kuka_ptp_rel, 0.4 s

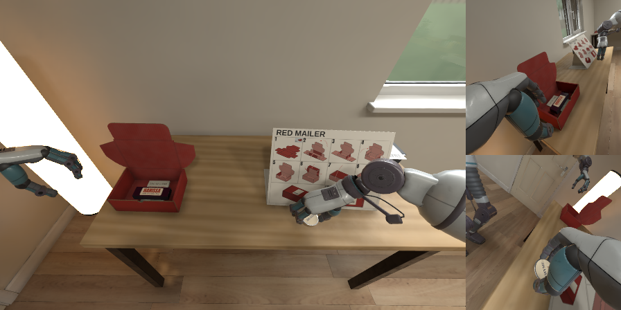R joints 66 75 -58 123 97 -53 -56, 511 -258 845, 10 0 -100, 1 100 0, 50, tips 21 19 153, 30 89 155, 5 90 155. L joints 57 99 -49 104 150 -46 -61, 552 507 985, -1 -35 -94, -75 62 -22, 54, tips 22 -21 153, 30 -95 155, 6 -95 155. Torso joints 450. Base. Head 0 43. Camera 214 0 1411, 73 0 -68, 0 -100 0

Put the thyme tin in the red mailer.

R: PTP_REL {A1 6.84, A2 -4.67, A3 0.23, A4 5.16, A5 -7.75, A6 -2.57, A7 16.78}
R: GRIP(34.8)
L: PTP_REL {A1 0.00, A2 0.00, A3 0.05, A4 0.01, A5 -0.04, A6 0.00, A7 0.06}
